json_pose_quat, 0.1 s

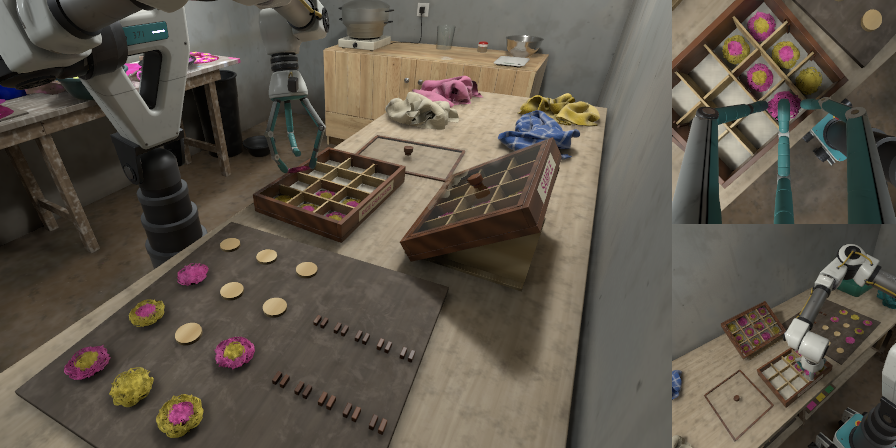R 323 159 72, 24 -20 -95, -92 -37 -16, 55, tips 0 -34 200, 32 17 200, 27 -15 166. Base. Camera 879 -474 472, -48 68 -56, 82 57 -1
{"arm": {"position": [0.323, 0.159, 0.072], "rotation": [0.014, 0.812, -0.561, 0.161], "gripper": 0.055, "thumb": [0.000, -0.034, 0.200], "index": [0.032, 0.017, 0.200], "middle": [0.027, -0.015, 0.166]}, "base": [0.000, 0.000, 0.000]}

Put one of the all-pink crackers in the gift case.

{"arm": {"position": [0.323, 0.158, 0.052], "rotation": [0.014, 0.813, -0.559, 0.161], "gripper": 0.039, "thumb": [0.000, -0.029, 0.199], "index": [0.026, 0.010, 0.199], "middle": [0.027, -0.016, 0.166]}}
